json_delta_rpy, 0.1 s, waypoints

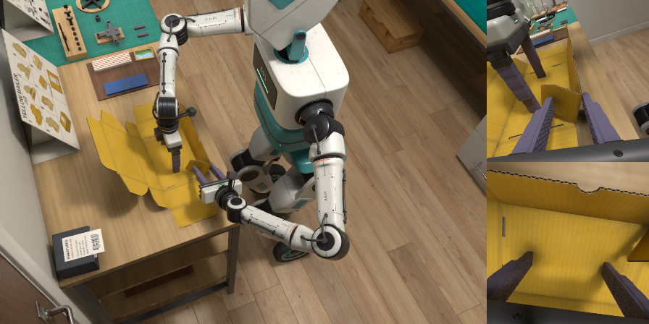R 458 -13 15, 5 0 -100, -10 100 0, 114. L 366 88 46, 17 -89 -41, -98 -10 -18, 46. Base. Camera 552 903 1424, -20 -49 -85, -95 30 5

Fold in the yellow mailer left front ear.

{"right": {"position": {"x": -1.1, "y": -0.1, "z": -13.0}, "rotation": {"roll": 0.1, "pitch": -0.1, "yaw": 0.2}}, "left": {"position": {"x": -0.4, "y": 33.6, "z": 12.1}, "rotation": {"roll": -0.6, "pitch": 6.2, "yaw": 0.0}, "grip": 0.58}, "base": {"forward": -0.2, "left": 0.1, "turn_left": 0.1}}
